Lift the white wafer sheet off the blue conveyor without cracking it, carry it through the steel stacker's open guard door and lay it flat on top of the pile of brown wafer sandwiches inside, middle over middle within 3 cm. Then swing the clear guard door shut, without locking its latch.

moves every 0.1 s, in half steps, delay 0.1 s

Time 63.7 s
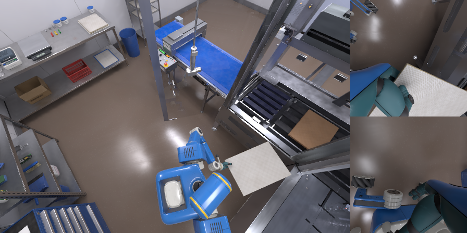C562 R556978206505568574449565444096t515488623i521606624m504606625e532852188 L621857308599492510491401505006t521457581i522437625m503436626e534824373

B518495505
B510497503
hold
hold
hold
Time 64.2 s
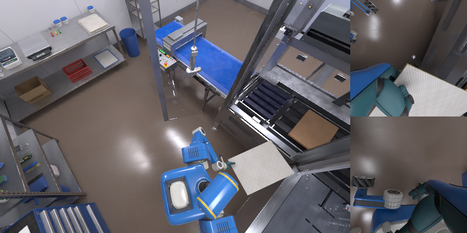C562 R563978206504568574450565443096t515488623i521606624m504606625e542852188 L626857309599492512491401505006t521457581i522437625m503436626e541824373

hold
hold
hold
hold
hold
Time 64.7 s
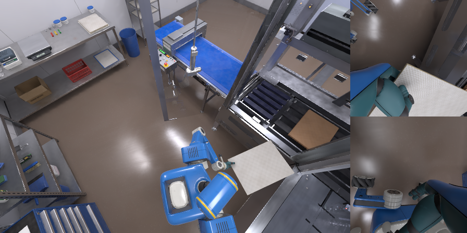C562 R563978207504568574450565443096t515488623i521606624m504606625e542852188 L626857309599491512491401505006t521457581i522437625m503436626e541824373

L504496534498492499500
L511498568497484500500
L516498595497478503500
L516498598495476503500
L516496595496476502500
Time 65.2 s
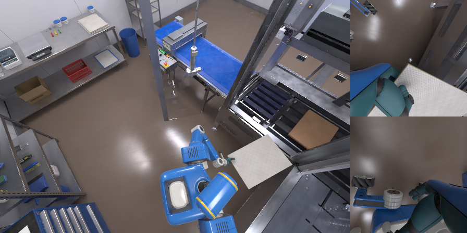C562 R563978207504568574450565443096t515488623i521606624m504606625e542852188 L628857322597493522492400505006t521457581i522438625m503436626e539820376

L516496595496476502500
L516496595497476503500
L516496595497478503500
L517496593496478502500
L517496591496478502500
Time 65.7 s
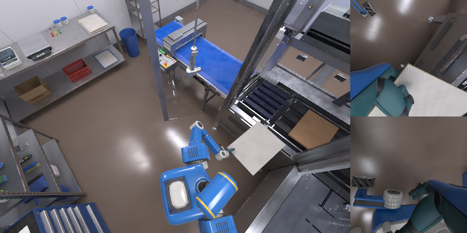C562 R563978207504568574450565443096t515488623i521606624m504606625e542852188 L632857348591498541494400507006t521457581i522438625m503436626e535810383

L511496560
L504496527500494500500
hold
hold
hold
